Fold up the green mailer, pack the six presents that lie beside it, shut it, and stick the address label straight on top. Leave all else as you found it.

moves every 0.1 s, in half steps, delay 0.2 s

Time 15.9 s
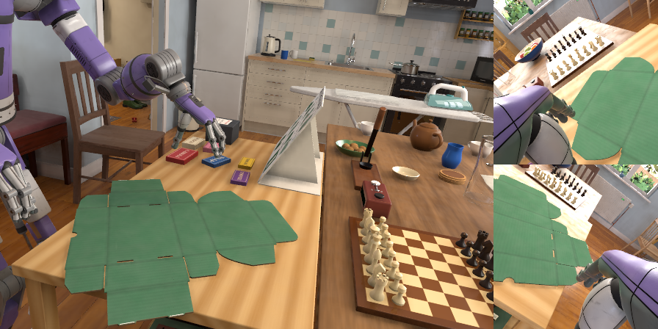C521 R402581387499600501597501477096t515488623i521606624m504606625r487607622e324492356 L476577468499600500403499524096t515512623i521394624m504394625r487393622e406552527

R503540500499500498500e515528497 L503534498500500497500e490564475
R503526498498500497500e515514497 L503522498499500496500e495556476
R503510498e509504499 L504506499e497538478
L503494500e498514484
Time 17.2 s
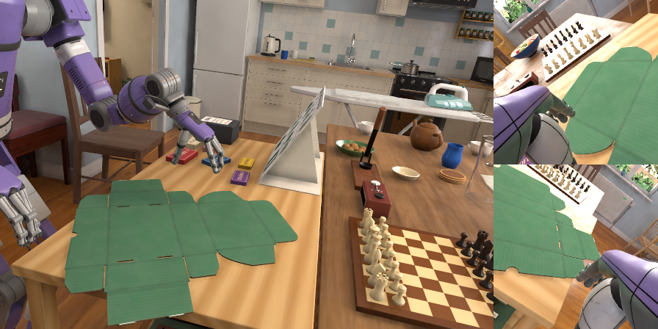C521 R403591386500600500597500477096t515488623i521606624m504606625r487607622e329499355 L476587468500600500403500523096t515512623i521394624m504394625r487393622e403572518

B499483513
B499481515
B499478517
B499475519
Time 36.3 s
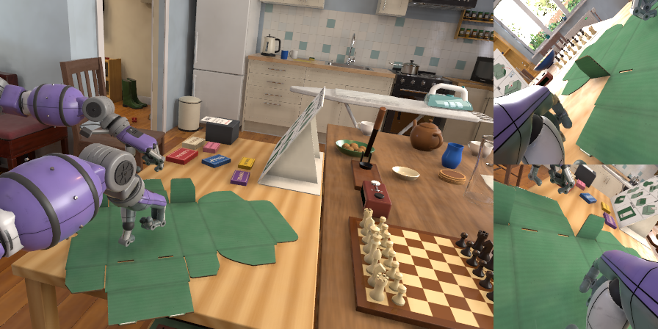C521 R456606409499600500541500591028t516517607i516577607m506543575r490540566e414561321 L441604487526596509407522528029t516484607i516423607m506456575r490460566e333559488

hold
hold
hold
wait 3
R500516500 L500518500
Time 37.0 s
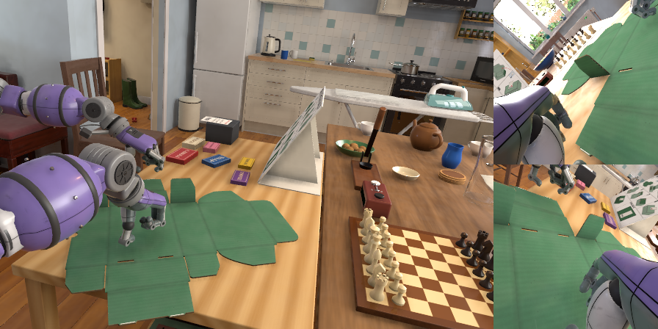C521 R456606409499600500541500591028t516517607i516577607m506543575r490540566e414561321 L441604487526596510407522528029t516484607i516423607m506456575r490460566e333559488

R503530500 L502532501
R502532501 L500532500
R502522501 L501518498
L502510491
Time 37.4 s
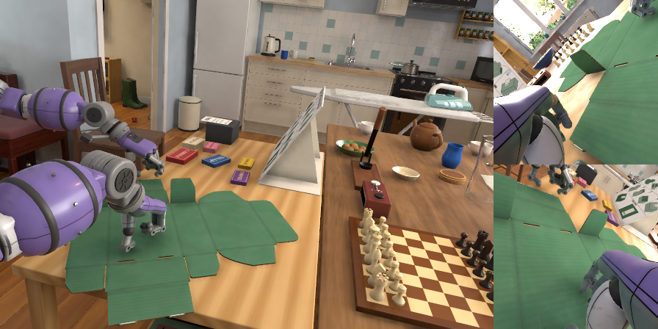C521 R456610409499600500541501591028t516517607i516577607m506543575r490540566e413562321 L441608487526596510407522528029t516484607i516423607m506456575r490460566e333560487

R498514499 L507506485
R499514502t501499500 L508504483
R498516503i500500501 L506504487t502500500
hold
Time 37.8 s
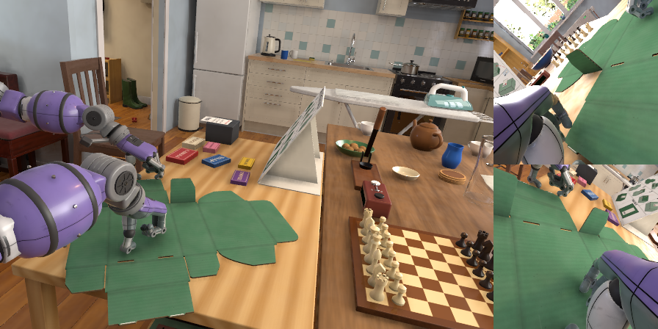C521 R456610410499600500541500591028t516517607i516577607m506543575r490540566e413562322 L442609485526596511407522528029t515483607i516423607m506456575r490460566e334561486

R498516503i500501501 Lt503500500
hold
Lt504500500
hold
L502494497t505500500
Rt502500500i500502502 L502482494
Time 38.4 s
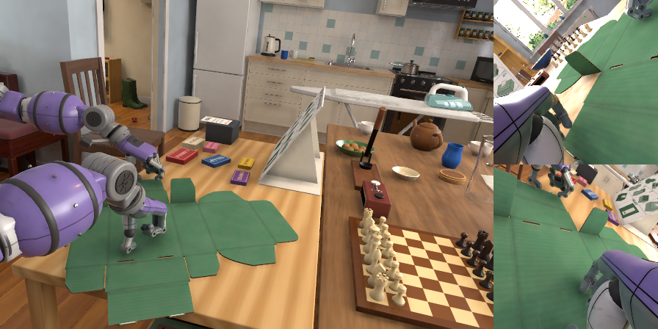C521 R457610410500600500542501591028t515516607i516576607m506543575r490540566e413562322 L442609484526596511407522528029t514484607i516423607m506456575r490460566e335562485

L505468491499500502500
Ri499503502 L507464485499498504500
L509462476501498506500t505499499
L512464469501498508500t506499499
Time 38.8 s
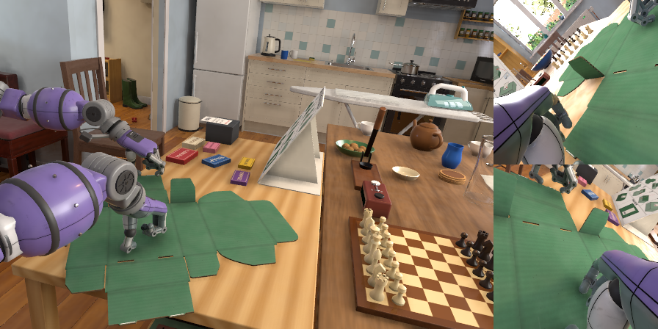C521 R457610410500600500541500591028t516516607i516576607m506543575r490540566e413562322 L442605483525596511406521529030t515484607i516423607m506456575r490460566e335561486

Rt502500500i499504502 L515468458501498511500
L517472450501498511500t507499499
Ri499505502 L513486462499498507500
Lt508499499
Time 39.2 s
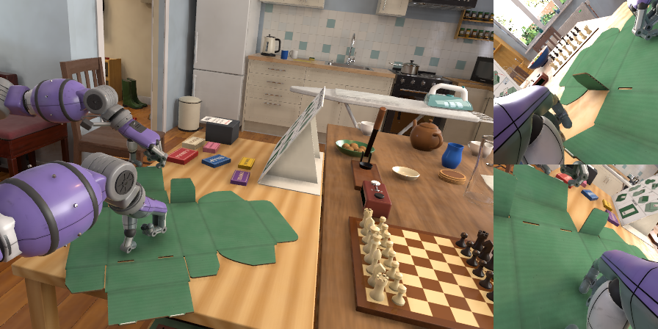C521 R457610410500600500541500591028t516517607i516576607m506543575r490540566e413562322 L444597478518597513405514528029t514484607i516423607m506456575r490460566e339560486

hold
Ri499505502 Lt506501500
Lt505502500
Rt503499500
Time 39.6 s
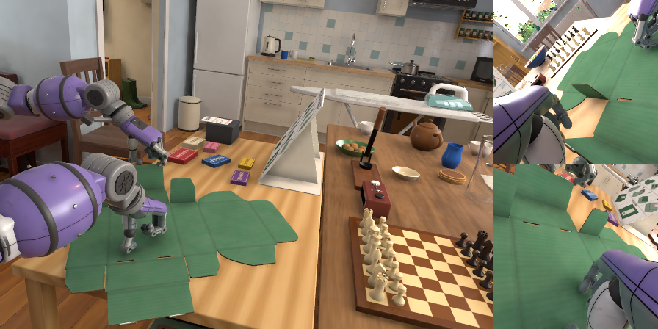C521 R456610410500600500541500591028t516517607i516576607m506543575r490540566e413562322 L445594475516598513405512528027t517481606i516423607m506456575r490460566e342560486

Lt504503501
Ri499506502 L504512488
L511504467494498498500t504504501e506518479
L516500444487498494500
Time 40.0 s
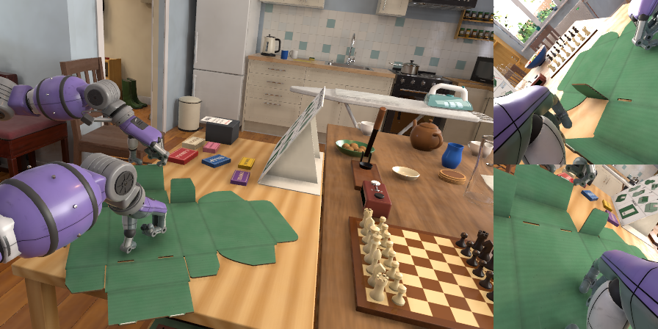C521 R457610410500600500541500591028t516517607i516577607m506543575r490540566e413562322 L445594475516598513405512528028t517482606i516423607m506456575r490460566e342560486

L520506437482496491500
L520518437482492488500t503503500
L518532442485494490500
Rt503498501 L515544448489498494500t500504500
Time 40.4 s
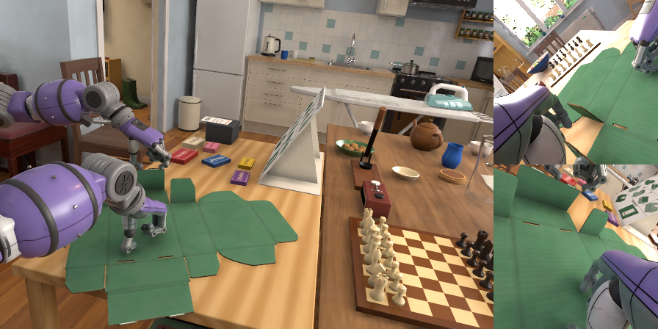C521 R457610410500600500541500591028t516517607i516578607m506543575r490540566e413562322 L449593464520598504405519524028t519482607i516423607m506456575r490460566e345564481

L513552464491500495500t499502500
L508552481492500497500t498501500
Ri499504502 L505536491
L499516502t498500499
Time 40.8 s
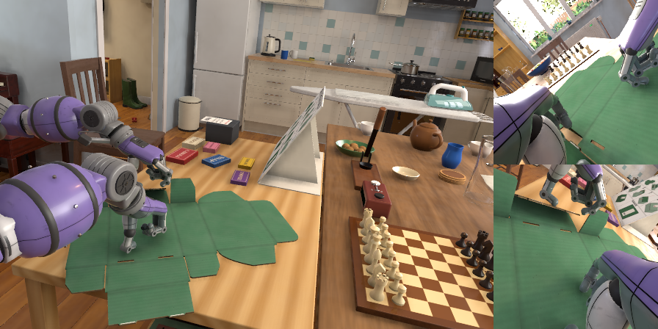C521 R457610410500600500541500591029t516516607i516578607m506543575r490540566e413562322 L452602454524597497405524521031t519485607i516423607m506456575r490460566e345570473

L477506533509506502500
L459508562519510505500t498500499
Rt502499500i499503502 L461514571526508506500
L477522558525504504500t499500500
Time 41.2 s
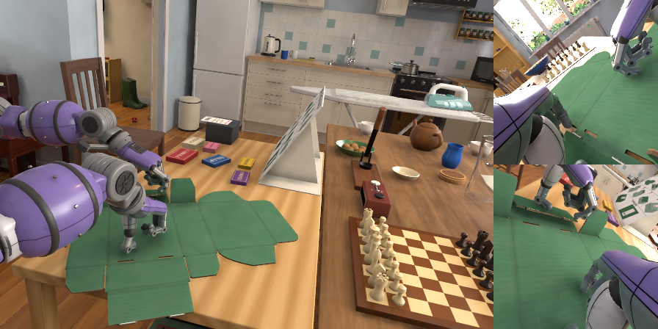C521 R457610410500600500541500591029t516516607i516578607m506543575r490540566e413562322 L448605458524597500406523524030t517484607i516423607m506456575r490460566e343570474

L492524529t500499500
L499524504506500502500
L505516484
L507510478
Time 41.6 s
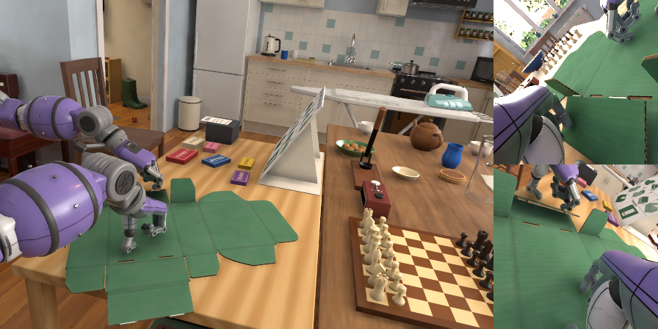C521 R457610410500600500541500591029t516516607i516578608m506543575r490540566e413562322 L444609468522597512406517530029t516484607i516423607m506456575r490460566e338566480

Ri499503502 L508506481i500499501
L504506488
Li499498502
Ri499502502
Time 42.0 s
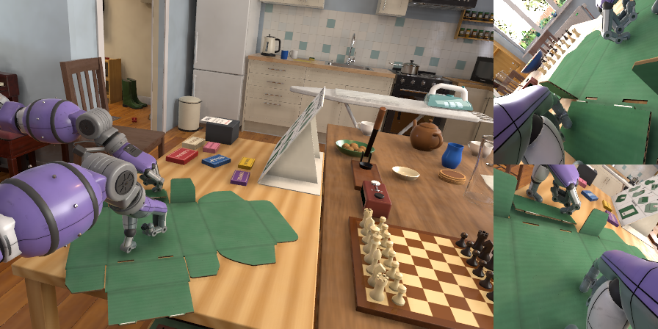C521 R457610410500600500541500591029t516516607i516578608m506543575r490540566e413562322 L445610466521597513406517530029t514484607i516424606m506456575r490460566e339568478

Lt503499499
Rt502500500 L504506488
L505504484t504499499
L505494484t505499499i499497502
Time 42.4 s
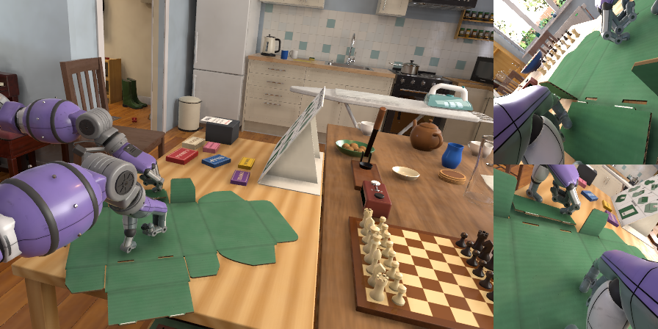C521 R457610410500600500541500591029t516516607i516578608m506543575r490540566e413562322 L445610466521597513406517530029t514484607i516424607m506456575r490460566e339568478

Rt502500500 L507480482t506499499
L510460477t507499498
R496516499 L511448470t508498498
L514444457t504496500i500503500m500500499r500500499
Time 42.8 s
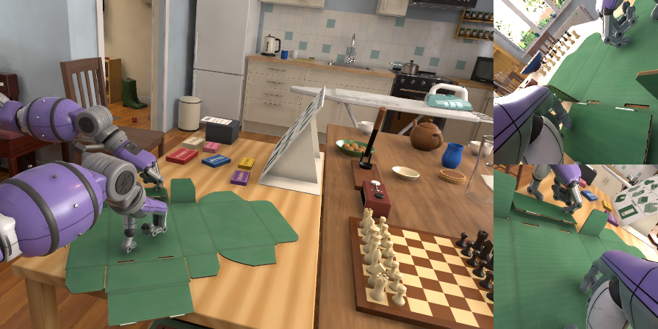C521 R457610410500600501541500591028t517516607i516577608m506543575r490540566e413562322 L445607465521597513406516530030t513484607i516422609m506456575r490460566e339567478

L520448442t503492500i501509498m500500497r500500497
Rt501500500 L524462427t503489498i502512495
L527476424t505487498m500500497r500500497
L520494447t506490498i500502499m500500497r500500497
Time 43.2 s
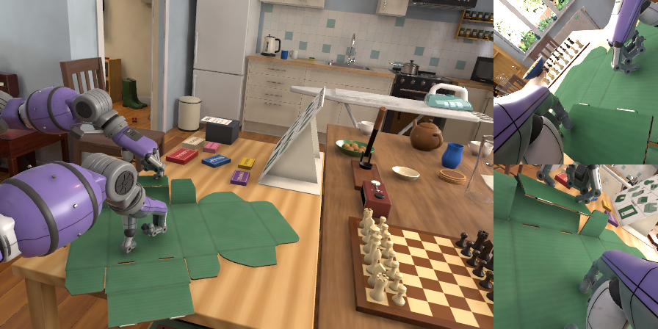C521 R457610410500600501542499591028t517517607i516577608m506543575r490540566e413562322 L447595457521597514406516530027t511484607i517427608m506456573r490460564e344567477

L507500488t503496499i500500501m500500497r500500497
Rt500499500i499503502 L490508535t501501500i499497502m500500497r500500497
L479522568i499499502m500500497r500499498
L478546572t500505501i499493502
